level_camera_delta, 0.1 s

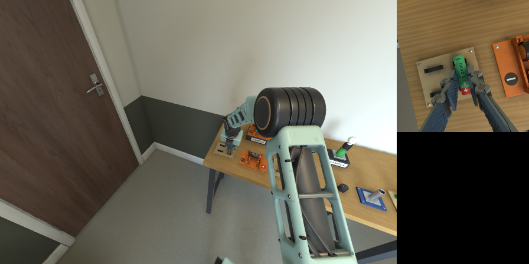R 182 657 591, 14 94 31, 91 0 -41, 18. Base. Camera 699, 0 67 74, 100 0 0

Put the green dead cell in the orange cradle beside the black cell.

R504470498500494499494
